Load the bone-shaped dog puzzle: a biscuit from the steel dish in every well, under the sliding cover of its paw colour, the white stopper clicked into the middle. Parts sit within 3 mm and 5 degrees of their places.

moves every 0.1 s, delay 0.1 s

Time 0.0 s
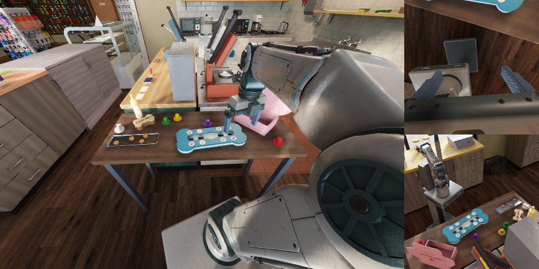C544 R534582347500600500592500540110e536523259

hold
B501500504
B504500515
B509500532
R499500501 B514501549
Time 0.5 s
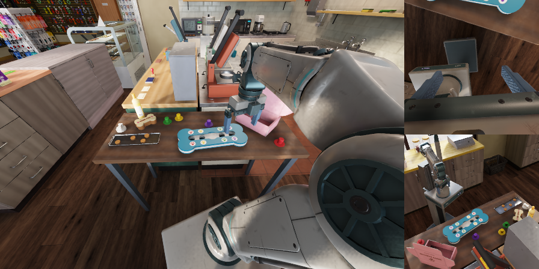C544 R534582347500600500592500540110e535523259

B517501561
B519501569
R499500500 B521501574
B522502577
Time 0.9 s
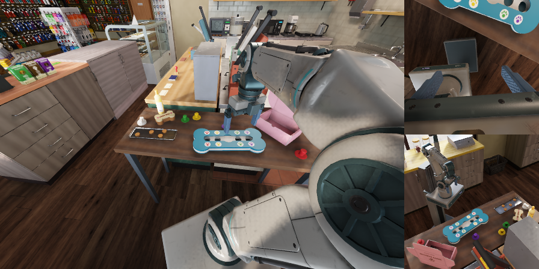C544 R534582347500600500592500540110e535523259

B521502577
B519501571
B517501560
B514501549
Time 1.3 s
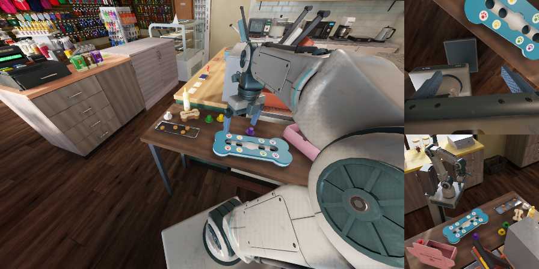C544 R533582347500600500592500540110e535523259

R501500500 B510501536
B506500519
B503500502
B503500489
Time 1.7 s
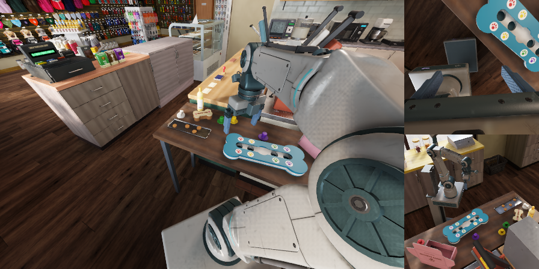C544 R534582347500600500592500540110e536523259

B507500477
R501500500 B512500465
B516500453
B519499444
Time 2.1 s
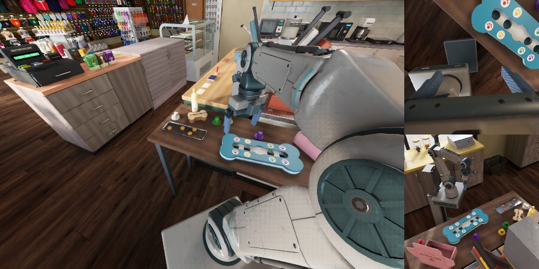C544 R534582347500600500592500540110e536523259

B522499435
B524499428
B526498422
R501500500 B528498417
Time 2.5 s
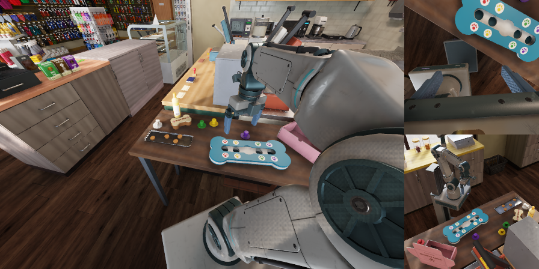C544 R534582347500600500592500540110e536523259

B529498414
B529498415
B529498415
B528498418
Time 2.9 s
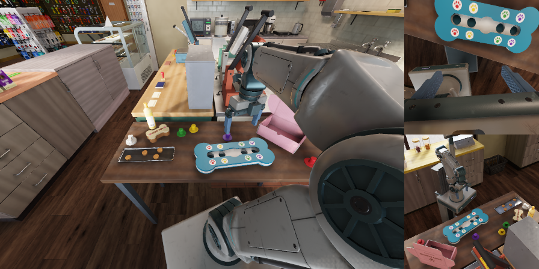C544 R534582347500600500592500540110e536523259

B526498422
B524498428
B522498437
R500500500 B519499447
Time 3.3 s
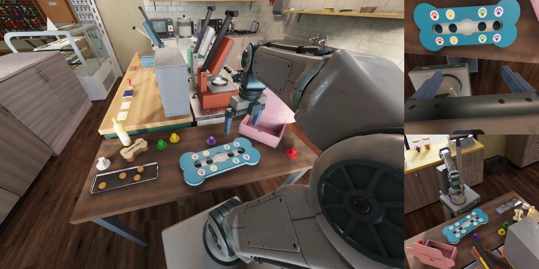C544 R534582347500600500592500540110e536523259

B515499458
B511499469
B507499480
R499500500
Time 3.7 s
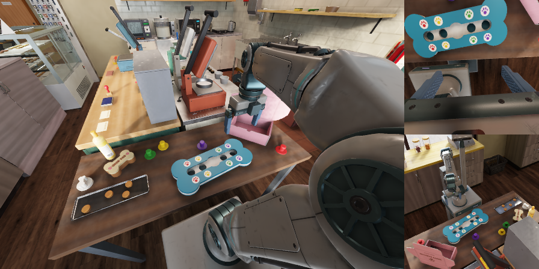C544 R534582347500600500592500540110e536523259

hold
hold
hold
hold
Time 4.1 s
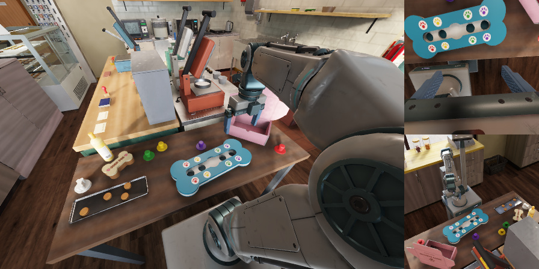C544 R534582347500600500592500540110e536523259

hold
hold
R485506496500500500460 B500500500
R469512492500500500460
R456517487500500500460
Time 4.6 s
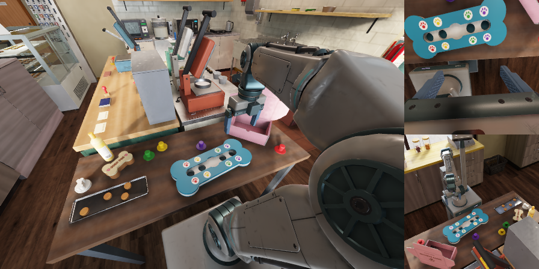C544 R530584346500600500592500540075e536523257

R450519486500500500467
R447521486500499500500
R446522486
R447522485500499501500
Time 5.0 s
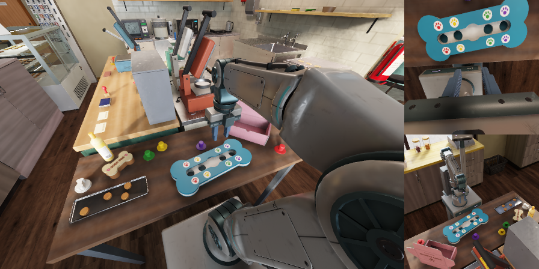C544 R510592340500600500591500540037e536523257

R447521485500498501500
R447521486
R446521486
R446521486500498501500
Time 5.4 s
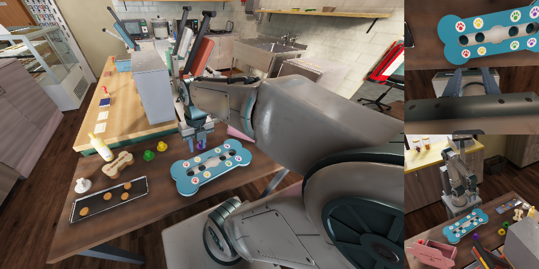C544 R488601334500600500591500542037e532522262

R446521485
R446521486500498501500
R446521486
R446521486499498500500
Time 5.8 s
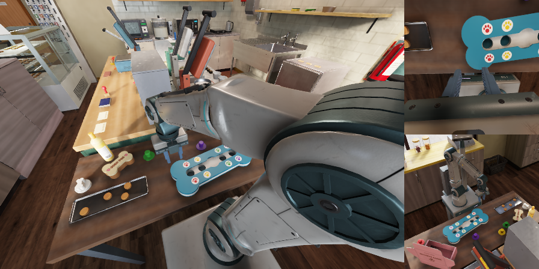C544 R466610328500600500590500544037e524520271

R446520486
R446521487500498501500
R445521487
R446521486500498501500
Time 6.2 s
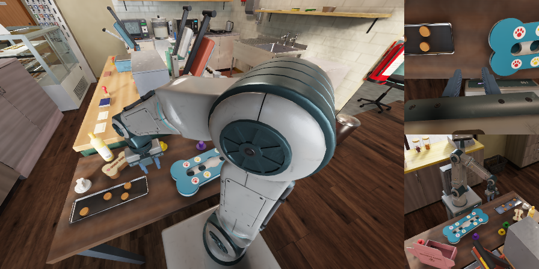C544 R444618321500600500589500546037e510521283

R446522486
R448525487500498501500
R451530488
R460536490
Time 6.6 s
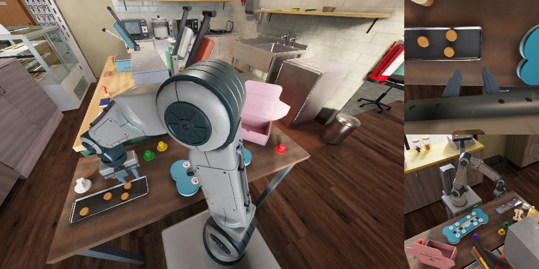C544 R422628315500600500588500548037e493526294

R470541493500499500500
R482537496
R492529499
R498516500
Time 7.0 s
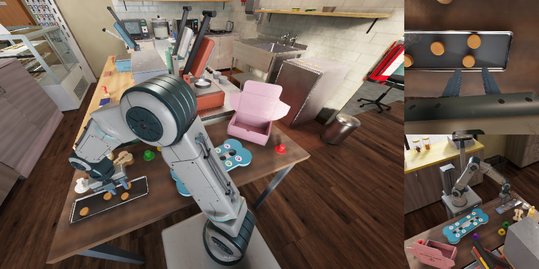C544 R412644312500600500587500549037e480532299

hold
hold
hold
hold
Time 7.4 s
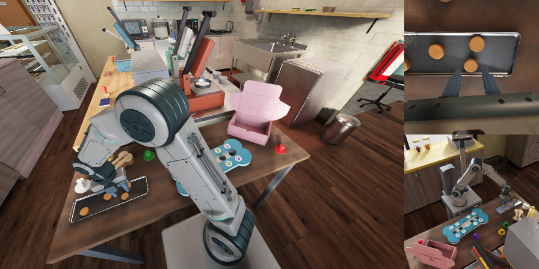C544 R411646312500600500587500549037e479533300

R500510499
R499519498
R499522499
R499516500
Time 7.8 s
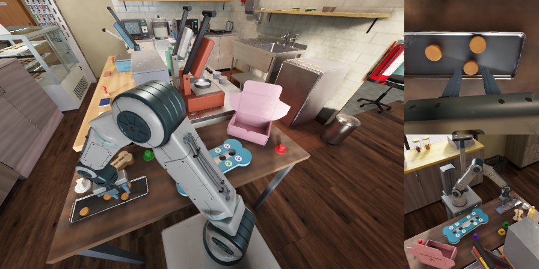C544 R411652312500600500587500549037e476535301

R500510500
R500505500
R500503500
hold
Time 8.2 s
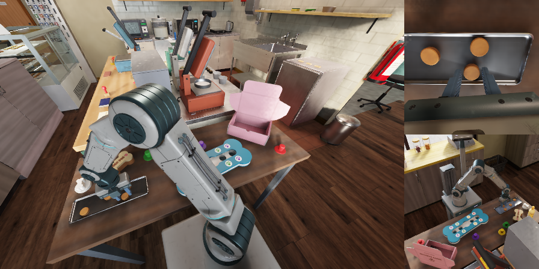C544 R411655312500600500587500549037e474536302

hold
R500499500500500500497
hold
R500500500500500500497
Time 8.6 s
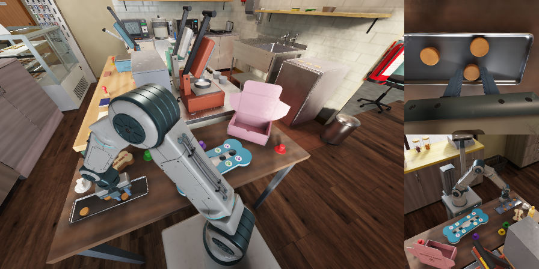C544 R411655312500600500587500549034e474536302

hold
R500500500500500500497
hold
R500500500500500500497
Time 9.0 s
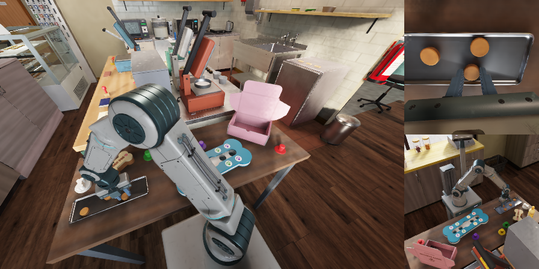C544 R411655312500600500587500549028e474536302

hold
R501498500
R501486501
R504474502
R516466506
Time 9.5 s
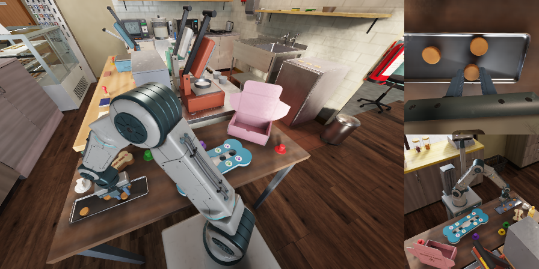C544 R411650312500600500587500549028e477534301

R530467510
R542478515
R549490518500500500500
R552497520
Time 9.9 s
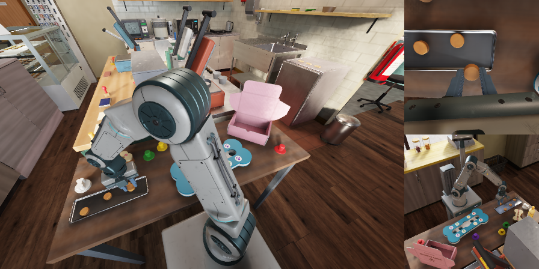C544 R426641318499600500587501549028e492527297

R553499520
R553500519
R552500519
R552500520
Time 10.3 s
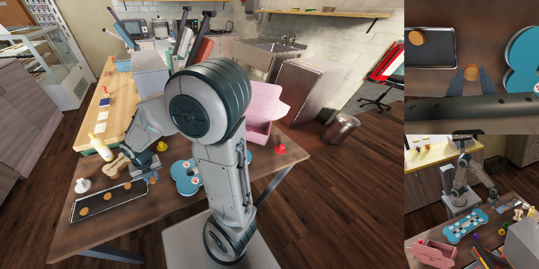C544 R448641326499600500587501549028e504523292

R552500520
R552500519
R551500519
R548502518
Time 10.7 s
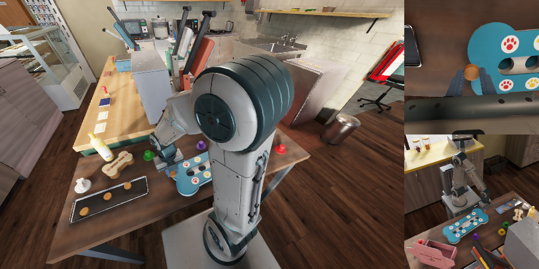C544 R469641335499600500587501549028e512521287

R542504516
R531507511
R520509507
R510507504
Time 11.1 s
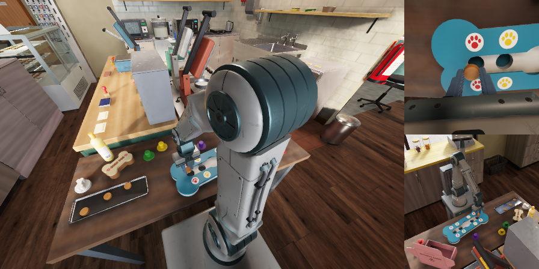C544 R483643340499600500587501549028e514521288

hold
hold
hold
R499506500
R499512500
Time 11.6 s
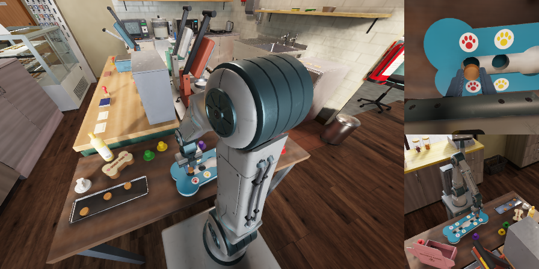C544 R484644340500600500587500549028e514521289

R500514500
R500510501
R500506500
R500504500500500500509
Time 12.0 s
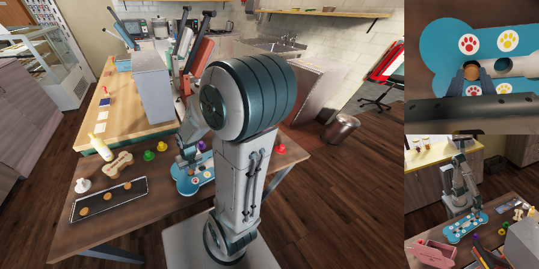C544 R484649340500600500587500549028e512522293

hold
hold
hold
hold
hold
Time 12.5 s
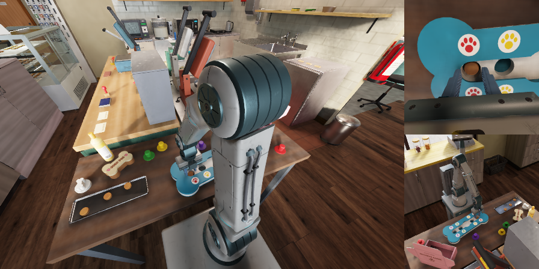C544 R484650340500600500587500549037e512522293

R493488498
R484478497
R467480493
R453490491
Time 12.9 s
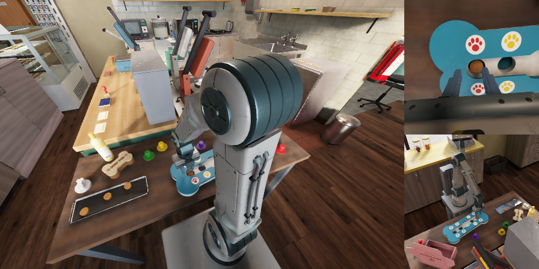C544 R477643339500600500587500549037e512521289

R444497490
R443499489
R444500488
R444500489
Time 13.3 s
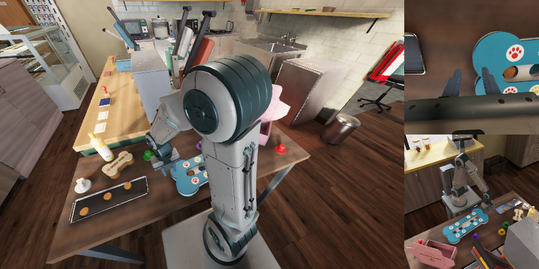C544 R454643334500600500587500549037e504523294

R444500489
R444500489
R444500489
R444501489
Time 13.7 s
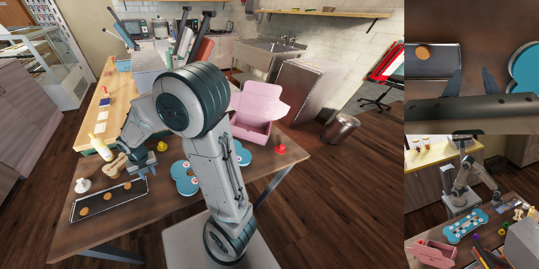C544 R431643329500600500587500549037e492527300

R446503489
R451506490
R464510493
R477512496
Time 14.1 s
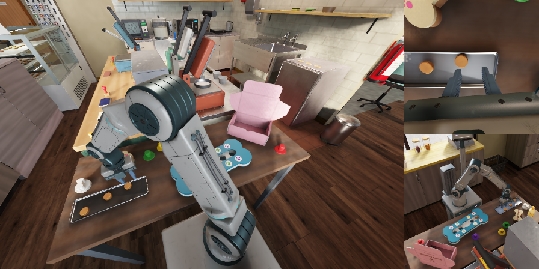C544 R411645325500600500587500549037e479534304

R490509498
hold
hold
hold
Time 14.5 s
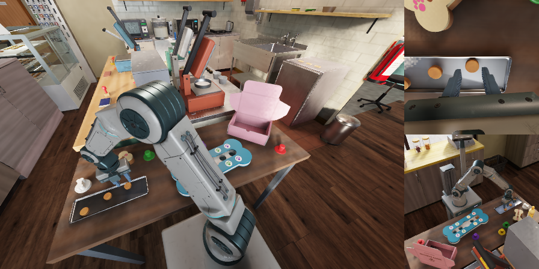C544 R409647324500600500587500549037e476536304

hold
hold
R500509500
R500517500
R500519500
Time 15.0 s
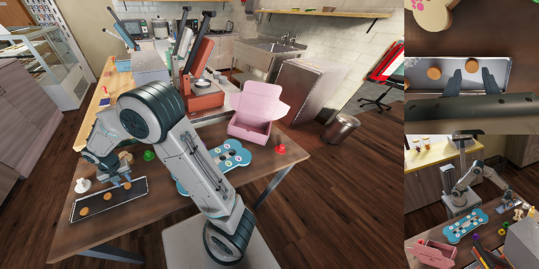C544 R409651324500600500587500549037e475537305

R500514501
R501509500
R501506500
hold
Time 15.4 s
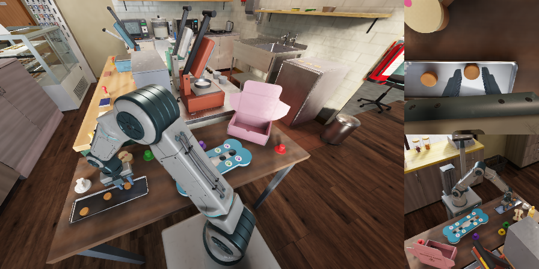C544 R409655324500600500587500549037e473538306

hold
R500500500500500500497
hold
R500500500500500500497
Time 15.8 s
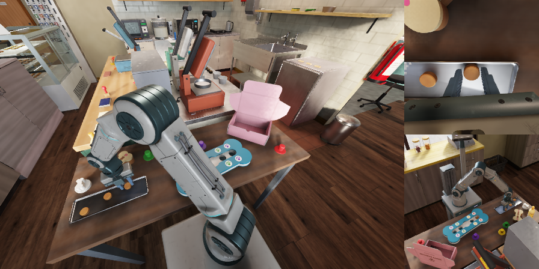C544 R409656324500600500587500549034e472539306

hold
R500499500500500500497
hold
R500500500500500500497
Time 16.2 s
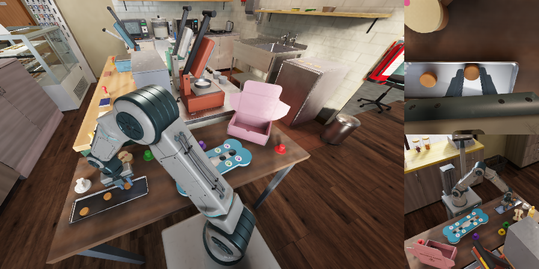C544 R409655324500600500587500549028e472538306

hold
R501498500
R501486501
R504473502
R518466505
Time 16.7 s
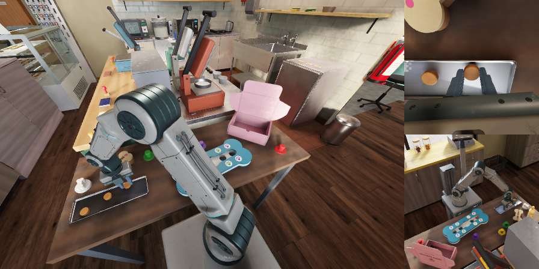C544 R409650324500600500587500549028e475536305

R533467508
R546478511
R552490513
R555498514
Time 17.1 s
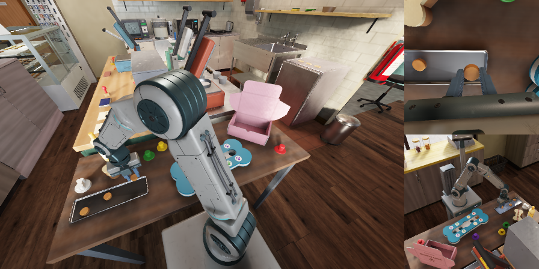C544 R426641329499600500587501549028e490528301

R555500515
R556500514
R555500514
R555500514
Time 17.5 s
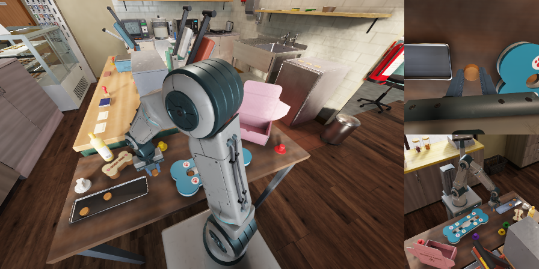C544 R449641335499600500587501549028e502524296

R555500515
R555499514
R556499514
R556500514
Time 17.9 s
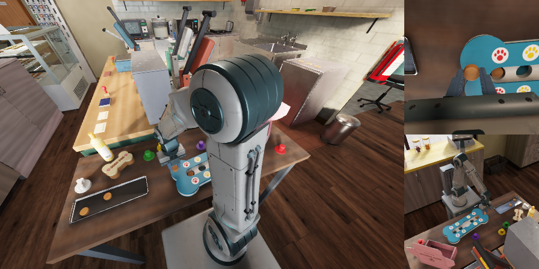C544 R471641341499600500587501549028e511522291

R554501514
R550502513
R545504512
R534507509
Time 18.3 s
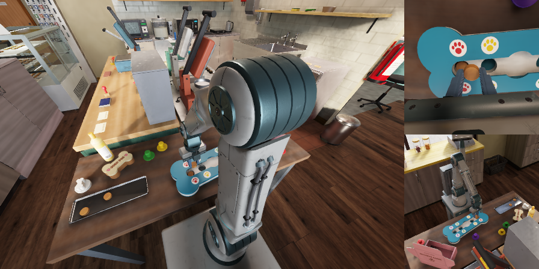C544 R492641347499600500587501549028e516521289

R522509506
R510507503
hold
hold
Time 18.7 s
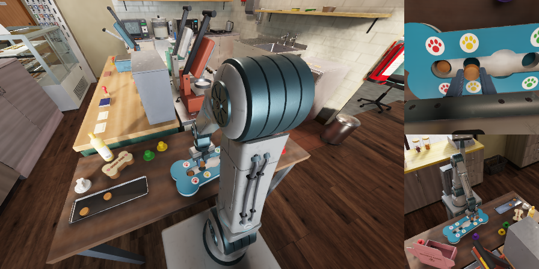C544 R498644348500600500587500549028e516521291

hold
R500509500
R500519500
R500521500
R500516500
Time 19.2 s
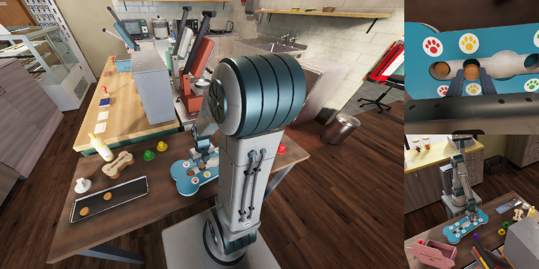C544 R498649348500600500587500549028e514522296

R500509499
R500505500500500500509
hold
hold
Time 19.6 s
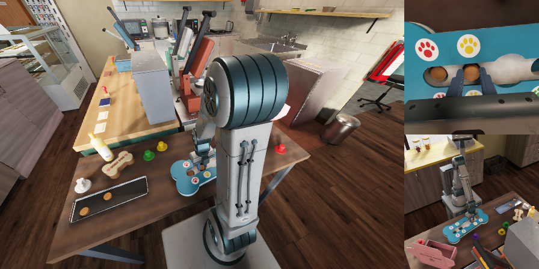C544 R498653348500600500587500549037e513523299

hold
hold
hold
R496485498
R488472496
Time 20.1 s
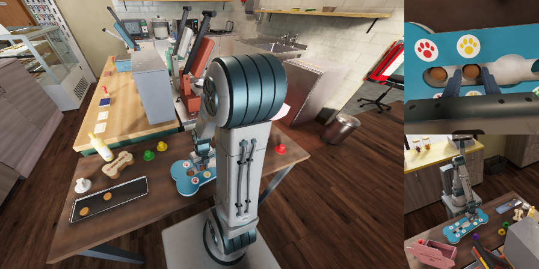C544 R498651348500600500587500549037e514522296

R472472490
R456483485
R446493484
R444498482
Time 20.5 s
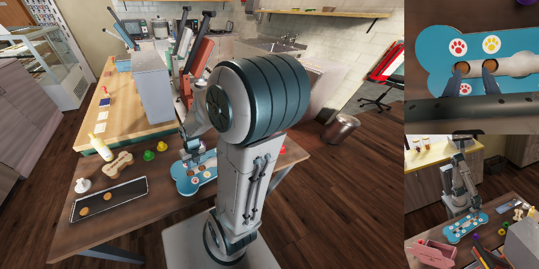C544 R482643343500600500587500549037e513521290

R445500481500500501500
R444500482
R444500482
R444501482
